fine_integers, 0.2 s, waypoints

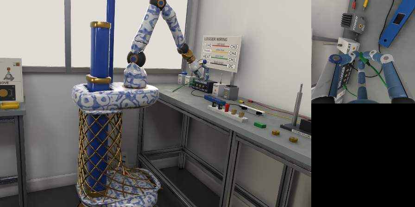R 529 -68 977, 65 -18 -73, -71 19 -68, 13, tips 0 -20 147, 12 2 144, -12 1 144. Base. Camera -533 -1438 1190, 45 86 -23, 89 -44 7
52889,-6783,97666,-15686,20425,-8034,1311,0,-1950,14695,1207,162,14351,-1191,131,14380,0,0,0

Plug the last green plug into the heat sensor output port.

55568,-5640,95848,-16965,18884,-7401,0,0,-1938,14694,-280,18,13582,300,-11,13612,21,-1,-1
